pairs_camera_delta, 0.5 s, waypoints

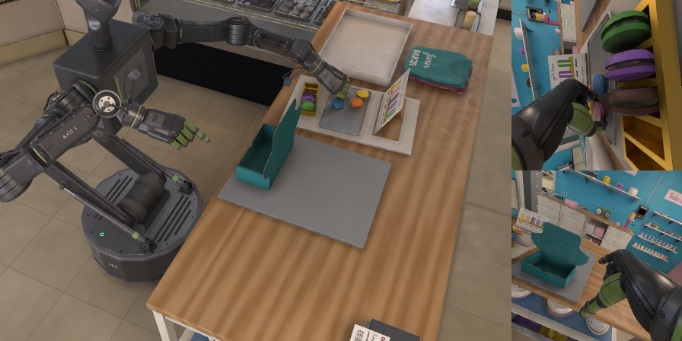R -176 -81 1255, 43 45 78, 87 4 -50, 72, tips 15 -12 123, 15 106 124, 6 43 74, -10 40 66, -21 39 60. L 303 -271 1698, 57 22 79, -52 -64 56, 23, tips 15 -20 124, 15 -74 125, 6 -43 69, -10 -40 61, -21 -39 56. Base. Camera 1114, 1 -67 -75

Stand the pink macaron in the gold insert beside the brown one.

R: position x=+0 y=+0 z=+0 grip=-1 thumb thumb_x=+0 thumb_y=+0 thumb_z=+0 index index_x=+0 index_y=+0 index_z=+0 middle middle_x=+0 middle_y=+0 middle_z=+0 ring ring_x=+0 ring_y=+0 ring_z=+0 little little_x=+0 little_y=+0 little_z=+0 | L: position x=-12 y=-36 z=-38 rotation rx=-14.1 ry=-12.2 rz=+0.9 grip=-15 thumb thumb_x=+1 thumb_y=-5 thumb_z=-1 index index_x=+1 index_y=+5 index_z=-1 ring ring_x=+0 ring_y=-1 ring_z=-1 little little_x=+0 little_y=-1 little_z=+0 | base forward=+0 left=+0 turn_left=+0.0
